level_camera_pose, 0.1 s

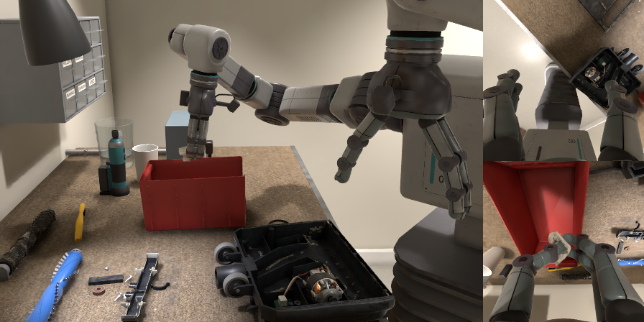R -102 305 997, -14 99 1, 6 1 -100, 0, tips 0 -4 141, 12 7 145, -12 7 144. L 190 204 526, 0 100 0, -74 0 68, 126, tips 0 75 145, 12 -74 147, -12 -74 147. Camera 486, 0 31 95, 100 0 0
R474576499486599501506501400000t500500500i500500500m500500500 L547551381500600500426500568126t500500500i500500500m500500500

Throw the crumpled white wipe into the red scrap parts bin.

R475582507486599501506502400000t500516491i500485493m500485493 L548551382
